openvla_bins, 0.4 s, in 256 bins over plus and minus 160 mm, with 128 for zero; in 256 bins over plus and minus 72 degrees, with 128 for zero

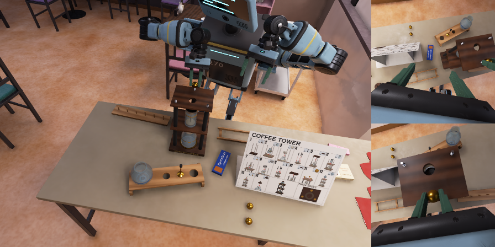R 44 -187 997, -10 91 39, -99 -13 6, 28. L 284 -196 899, -28 86 42, -83 -43 34, 87. Base. Camera 993, 5 -67 -74

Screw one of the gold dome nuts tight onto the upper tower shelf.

128 134 132 128 128 128 52 128 128 128 128 128 128 201 128 128 128
